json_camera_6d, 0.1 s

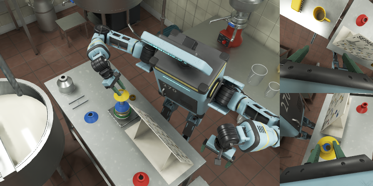R -108 -13 1472, 52 69 51, -42 72 -55, 41. L 335 288 1141, -1 61 79, -79 -49 36, 110. Base. Camera 1411, 1 -61 -79
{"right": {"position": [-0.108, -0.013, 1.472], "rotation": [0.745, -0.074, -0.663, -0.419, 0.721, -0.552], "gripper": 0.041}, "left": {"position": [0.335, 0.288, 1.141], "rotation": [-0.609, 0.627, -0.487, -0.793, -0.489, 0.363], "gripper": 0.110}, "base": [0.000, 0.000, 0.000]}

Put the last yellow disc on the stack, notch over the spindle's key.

{"right": {"position": [-0.109, -0.008, 1.478], "rotation": [0.745, -0.074, -0.662, -0.419, 0.721, -0.552], "gripper": 0.030}, "left": {"position": [0.335, 0.288, 1.141], "rotation": [-0.609, 0.627, -0.487, -0.793, -0.488, 0.363], "gripper": 0.110}, "base": [0.000, 0.000, 0.000]}
